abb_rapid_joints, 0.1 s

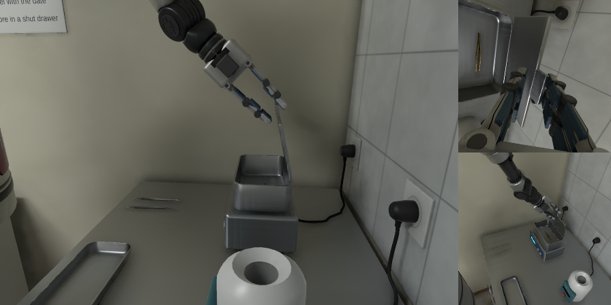R joints 20 49 98 -119 20 49, 635 -296 1172, 51 -50 -70, 50 -49 72, 31. Torso joints 319. Camera 165 -739 1269, 60 75 -30, 78 -63 -1
MoveAbsJ [19.5,49.5,97.5,-119.2,20.0,48.7], vmax, fine, tool0;
g_MoveTo 31.2;
Set_torso [319.4];

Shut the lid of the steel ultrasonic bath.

MoveAbsJ [16.8,48.1,106.9,-131.1,27.0,64.2], vmax, fine, tool0;
g_MoveTo 25.6;
